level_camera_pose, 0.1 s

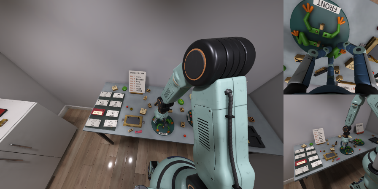R 136 710 300, 0 100 0, -95 0 33, 26, tips 0 -5 146, 24 15 146, -27 15 146. Base. Camera 768, 0 79 61, 100 0 0
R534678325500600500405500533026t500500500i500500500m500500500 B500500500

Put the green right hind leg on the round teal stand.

R534680325499600502405499531012t499507497i490495497m513494496
